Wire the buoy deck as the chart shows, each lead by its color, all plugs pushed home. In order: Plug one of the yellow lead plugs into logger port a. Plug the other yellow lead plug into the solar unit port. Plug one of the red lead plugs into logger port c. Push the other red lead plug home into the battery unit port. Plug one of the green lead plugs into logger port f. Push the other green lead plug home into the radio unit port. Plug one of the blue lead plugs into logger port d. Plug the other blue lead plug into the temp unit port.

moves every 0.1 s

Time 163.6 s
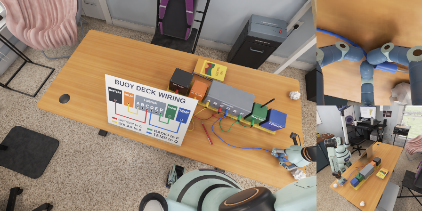C566 R652705265491600500584507445007t500482633i509500628m492501627e629561260 E517566

Ri484500488m515499488
hold
hold
R500492500500499500500m514500490
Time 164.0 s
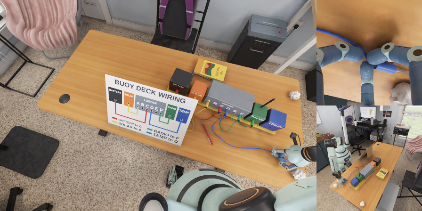C566 R652705265491600500584507446007t500482633i509501628m493501626e629561260 E517566

R500483500500497500500
R500479502501489499500
R500480504502480499500
R500481506503473499500
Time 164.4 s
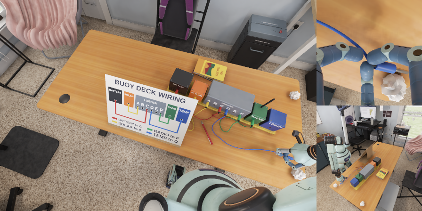C566 R652696267493600500594507465007t500482633i509501628m492501626e625554260 E517566

R500482507504469498500
R498484508505467498500
R496486508505466498500
R496488508506467498500
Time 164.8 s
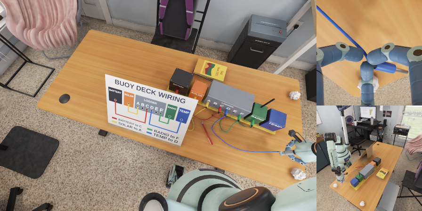C566 R651689270495600504599504515007t500482633i509501628m493501626e622547260 E517566

R495490507507466499500
R494492507509466499500
R492495507510468499500
R490495506510469499500
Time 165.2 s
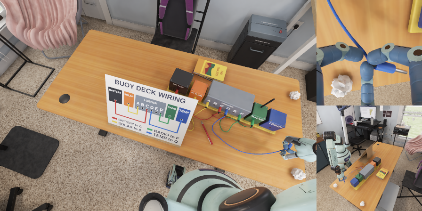C566 R648686273492599514580498560007t500482633i509501628m493501626e620544258 E517566

R490495506510471500500
R490497505510476501500
R491500504509482501500
R494500502506489501500
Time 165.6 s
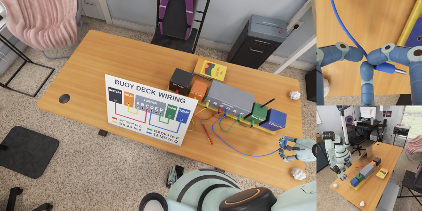C566 R644685276485596524557489581007t500482633i509501628m493501625e621544256 E517566

R498500501
hold
hold
R492507505501498499500
